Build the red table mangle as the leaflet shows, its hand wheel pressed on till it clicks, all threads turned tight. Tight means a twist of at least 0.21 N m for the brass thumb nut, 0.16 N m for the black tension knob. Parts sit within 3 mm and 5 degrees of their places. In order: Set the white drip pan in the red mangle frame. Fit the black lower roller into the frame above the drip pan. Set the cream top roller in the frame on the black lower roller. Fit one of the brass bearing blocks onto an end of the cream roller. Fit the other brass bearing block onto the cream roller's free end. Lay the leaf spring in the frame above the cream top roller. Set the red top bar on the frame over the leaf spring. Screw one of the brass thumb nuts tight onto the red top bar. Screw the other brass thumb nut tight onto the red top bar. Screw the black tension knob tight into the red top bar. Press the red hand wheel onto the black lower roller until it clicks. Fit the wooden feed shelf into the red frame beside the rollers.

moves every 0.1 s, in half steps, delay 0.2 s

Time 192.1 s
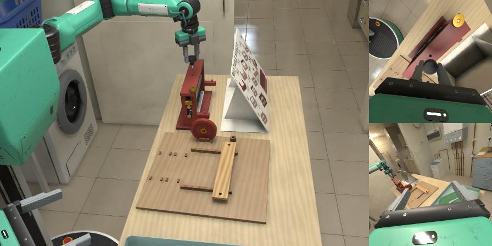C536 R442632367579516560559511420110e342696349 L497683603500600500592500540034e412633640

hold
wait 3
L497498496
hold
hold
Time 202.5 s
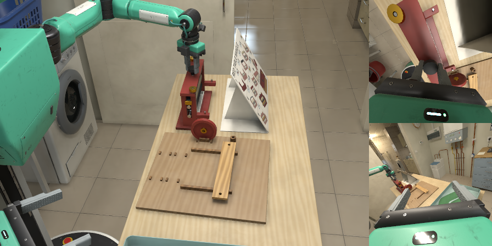C536 R442632367579516560559511420110e342696349 L498694603500600499566499425035e411633640

L496498501500610500500
L496498501500610500500
L496498501500610500500
L498498500500612500500
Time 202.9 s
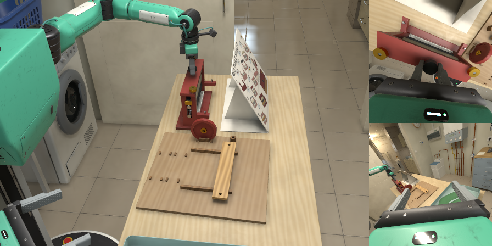C536 R442632367579516560559511420110e342696349 L498694603500600499492499400035e411634640

L498498500500610500500e506496499
L498498500500610500500
L498498500500610500500
L498498500500610498500
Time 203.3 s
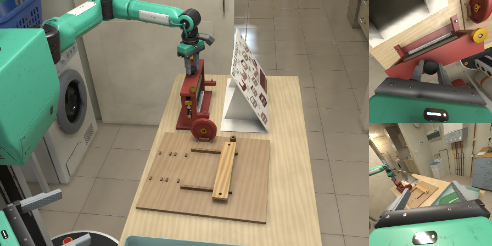C536 R442632367579516560559511420110e342696349 L498694603500600499423500436035e412634640

L498498500500610498500
L496498501500606500500
L498498500500580500500
L498498500500554498500
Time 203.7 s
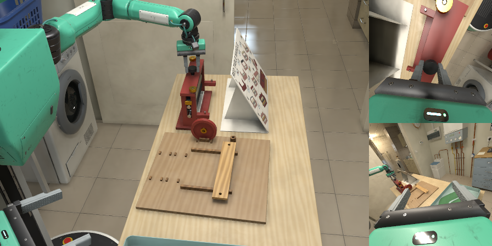C536 R442632367579516560559511420110e342696349 L498694603500600499401500510035e411634640

L498498500500540498500
L498498500500536500500
L498498500500536500500
L498498500500542498500e504496499
